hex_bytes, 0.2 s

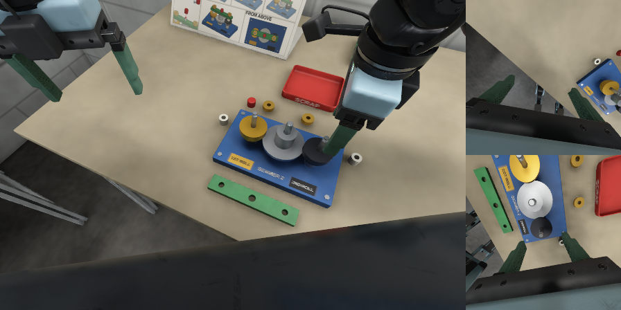R 168 271 207, 1 100 0, 42 0 91, 72. L -205 220 243, 0 100 0, 99 0 13, 110. Camera 405, 0 86 50, 100 0 0

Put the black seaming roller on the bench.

8427DB96D800800800591800800800800800800000
